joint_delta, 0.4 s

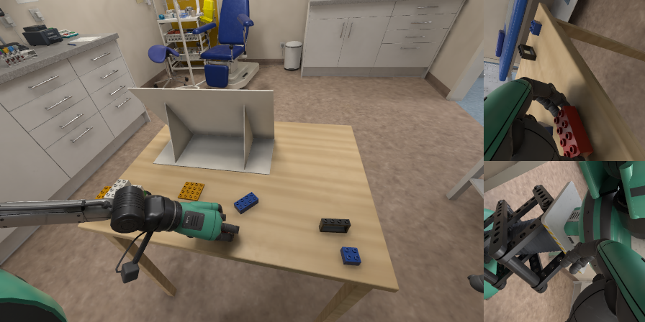R joints 52 61 -22 133 135 -107 -106, 270 -159 240, 5 47 -88, -99 11 0, 76, tips 15 1 124, 24 92 125, 6 92 125, -10 40 66, -21 39 60. L joints 31 93 -53 137 66 -20 -43, 387 211 22, 47 6 -88, -12 99 0, 58, tips 15 -11 124, 24 -83 126, 6 -84 125, -10 -40 62, -21 -39 55. Torso joints 180. Base. Head 20 32. Camera 174 31 490, 68 29 -68, 34 -94 -7

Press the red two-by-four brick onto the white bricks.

R500500500500500500500501t500500500i500500500m500501500r500500500l500500499 L519539527529567489480485t502470494i499516498m500514497r500500497l500499497 B500500500 E499500
